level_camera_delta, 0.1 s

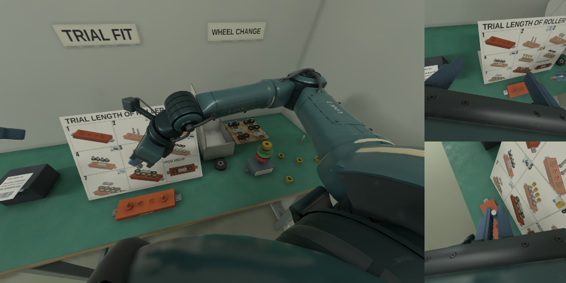R -204 288 249, -71 70 3, 4 0 100, 10. L -445 174 224, 11 71 70, 99 -1 -15, 110. Base. Head -29 42. Camera 508, 0 67 74, 100 0 0

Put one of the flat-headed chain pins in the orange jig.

R479552488500492500491 L500500500 B500500500 E500500
